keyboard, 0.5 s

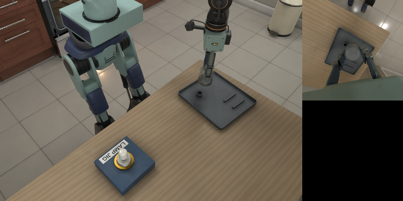R 197 627 693, 1 100 -1, 13 0 99, 51. Base. Camera 729, 0 75 66, 100 1 0

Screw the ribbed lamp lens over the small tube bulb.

> a72 r27 s83 q29 x6
